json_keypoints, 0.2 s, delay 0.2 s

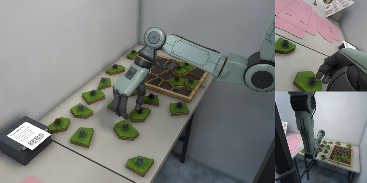R 297 358 83, 1 -2 -100, -28 96 -2, 40, tips 20 27 148, 31 86 150, 8 86 150, -13 49 80. Base. Camera -337 622 671, 73 -33 -59, -40 -92 2
{"arm": {"points": [296.3, 360.2, 202.7, 305.4, 329.4, 83.2, 288.7, 387.1, 82.2], "thumb": [19.8, 26.6, 148.4], "index": [31.2, 86.1, 149.6], "middle": [8.4, 85.6, 149.7], "ring": [-13.3, 48.6, 79.5]}, "base": [0.0, 0.0, 0.000]}

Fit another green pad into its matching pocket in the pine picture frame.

{"arm": {"points": [280.2, 386.5, 193.7, 291.1, 358.3, 73.7, 269.0, 414.5, 73.7], "thumb": [19.7, 26.7, 148.4], "index": [31.2, 86.5, 149.6], "middle": [8.4, 85.5, 149.7], "ring": [-13.7, 48.4, 78.9]}}
